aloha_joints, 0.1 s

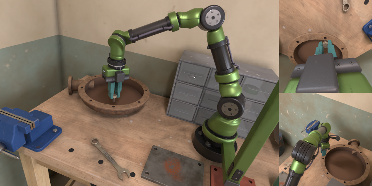R joints 12 27 27 93 -34 75 -142, 439 61 151, 1 0 -100, 66 75 0, 18. Camera 176 658 542, 22 -84 -50, -94 -33 13
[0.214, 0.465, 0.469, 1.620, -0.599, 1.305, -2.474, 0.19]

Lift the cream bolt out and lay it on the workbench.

[0.142, 0.432, 0.462, 1.639, -0.666, 1.253, -2.392, 0.00]
